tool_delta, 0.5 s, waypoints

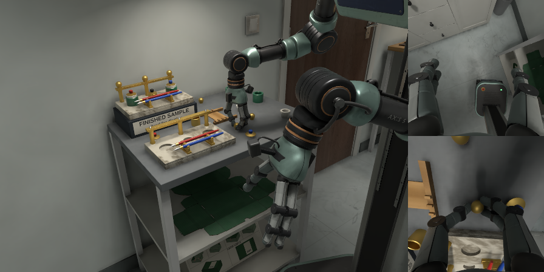R 91 513 1066, 0 100 0, 66 0 -75, 14, tips 0 -15 145, 12 15 147, -12 16 146. L 80 392 449, -41 91 -7, -16 0 99, 126, tips 0 75 145, 12 -74 147, -12 -74 147. Base. Camera 534, -3 46 89, 100 6 0

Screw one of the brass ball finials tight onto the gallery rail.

R459495454499500489486t500515494i500487496m500489496 L500500500 B500500500
